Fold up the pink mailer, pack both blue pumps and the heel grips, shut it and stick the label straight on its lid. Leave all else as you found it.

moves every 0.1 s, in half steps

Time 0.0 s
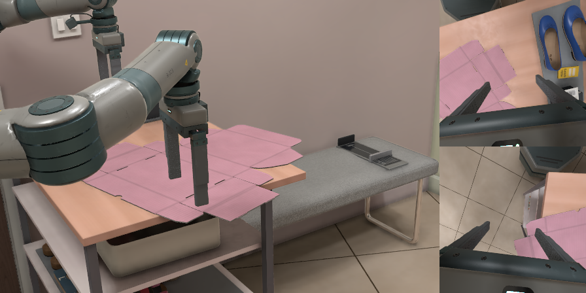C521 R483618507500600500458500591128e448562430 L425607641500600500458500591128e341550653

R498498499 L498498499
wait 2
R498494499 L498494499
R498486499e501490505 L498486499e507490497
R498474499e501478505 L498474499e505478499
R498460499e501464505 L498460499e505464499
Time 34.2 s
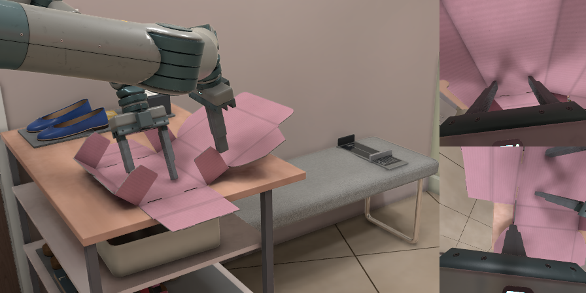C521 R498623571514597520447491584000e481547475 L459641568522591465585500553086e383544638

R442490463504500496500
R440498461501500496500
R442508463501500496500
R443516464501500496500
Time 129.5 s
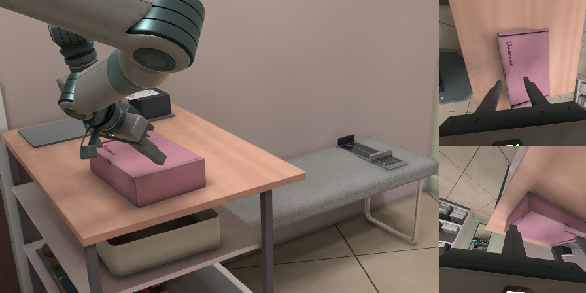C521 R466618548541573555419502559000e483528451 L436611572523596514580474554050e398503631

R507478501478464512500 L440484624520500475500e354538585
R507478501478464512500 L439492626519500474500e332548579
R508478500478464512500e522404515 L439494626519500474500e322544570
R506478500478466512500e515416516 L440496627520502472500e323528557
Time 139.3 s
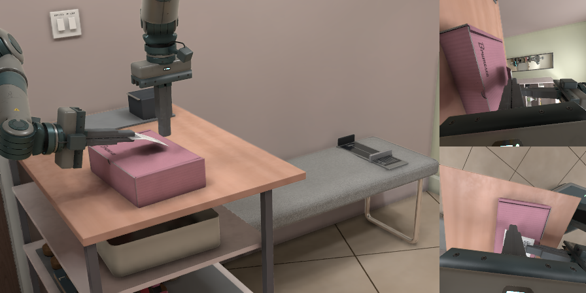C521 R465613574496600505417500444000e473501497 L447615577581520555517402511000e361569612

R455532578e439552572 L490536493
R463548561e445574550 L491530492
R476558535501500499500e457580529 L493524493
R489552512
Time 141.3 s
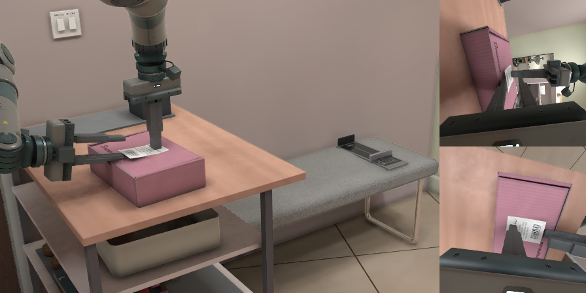C521 R459625585496600505417500444003e462516508 L440619572581521556517402512034e356574608

R458464469501500501517 L427456449500500500505e410538468
R443478458500500503500 L440456459e419530469
R443502458497500506500 L456466468e435524473
R460522469 Le460514482
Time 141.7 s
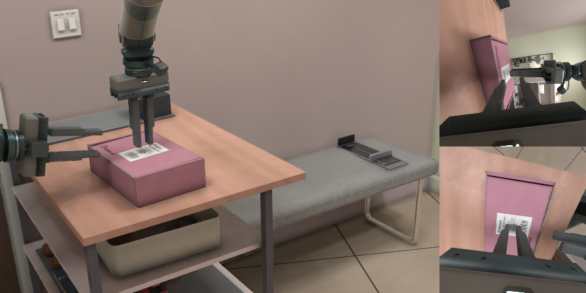C521 R451621580495600506417499444020e466510504 L429612565580521556518402512039e342580603

R480528484 L491492492
R493526493
R497522497
R497514497505500491500e498514496
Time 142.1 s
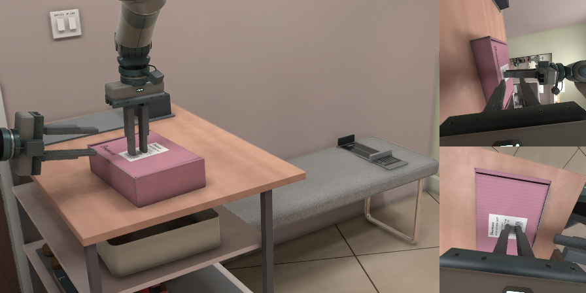C521 R448625578494600504417497445019e465513504 L428611564580521556517402512039e339581602

R497516497511500483500e504514490
R497516497511500485500
R497514497507500493500
hold
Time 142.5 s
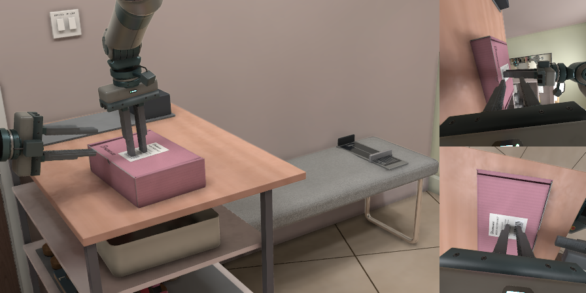C521 R448625578502600509417507445019e466513503 L428611564581521556517402512039e339581602

L500498500
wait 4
L500500500
hold
hold
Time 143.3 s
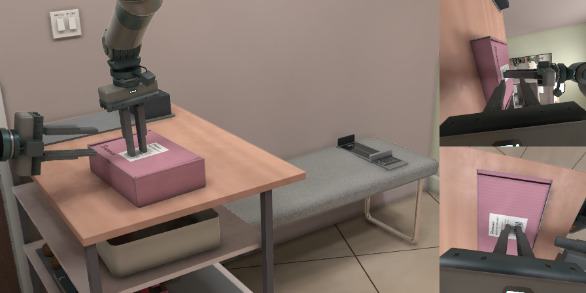C521 R448625578502600509417507445019e466513503 L428611564581521556517402512039e339581602

R499502499 L496496504500500500506
R500488494503500500511 L488492510500500500522e478496507
R505464477501500501500 L474484525
R511438456500500503526 L463476534500500500517
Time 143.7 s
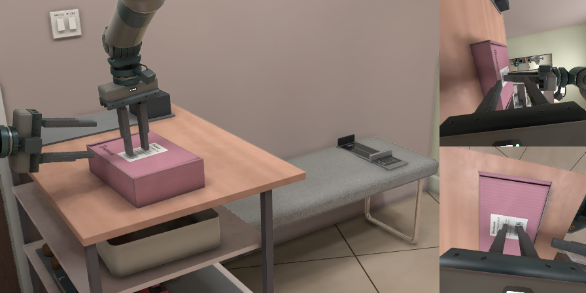C521 R449623577502600509417506445045e468512502 L426610567580521556517402512075e336580603

R522422428 L455470540501500499500
R530420408499500504519 L455472540501500499505
R535422397497500506500e561430410 L463478534
R535424397496500507516 L474484525
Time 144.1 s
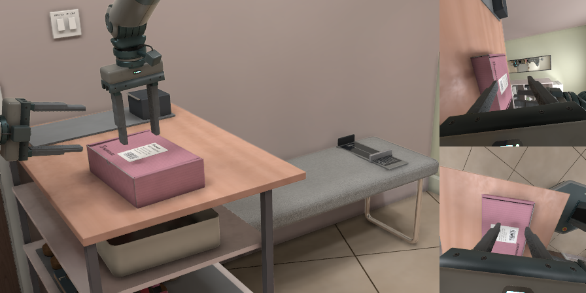C521 R454609562500600509417505445082e478501489 L419606574581521555517402512083e329575610

R534428401495500506500 L486490515
R529434410495500506506
R522448428
R513464450
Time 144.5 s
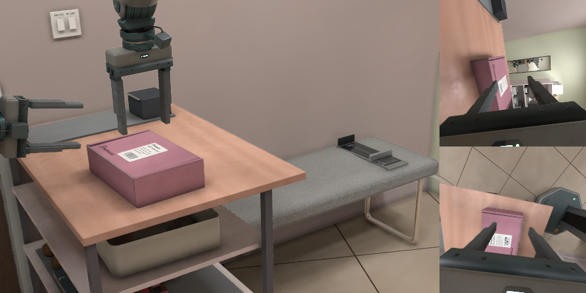C521 R459599548497600507417501445090e485491475 L417605576581520556517402512083e327574612

R506482470
hold
R500498494499500501500
hold
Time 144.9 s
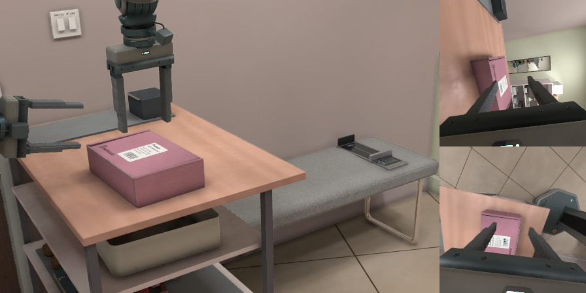C521 R459597546496600506417500444090e486489471 L417605576581520556517402512083e327574612

hold
hold
hold
hold
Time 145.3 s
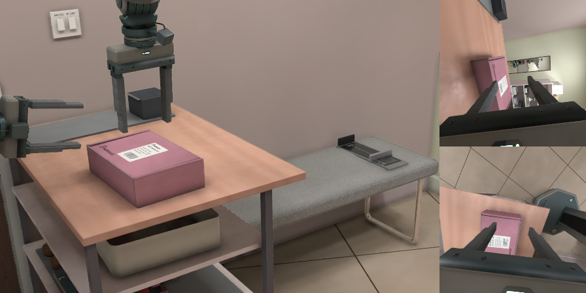C521 R459598546496600506417500445090e486489471 L417605576581520556517402512083e327574612

hold
hold
hold
hold
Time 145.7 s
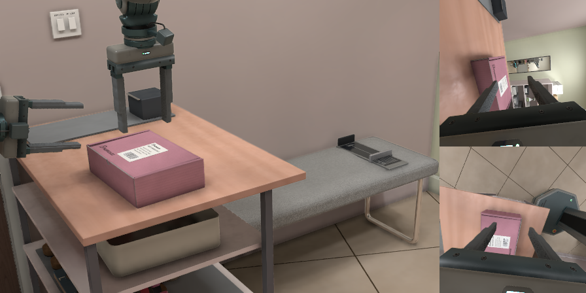C521 R459598546496600506417500444090e486489471 L417605576581520556517402512083e327574612

done
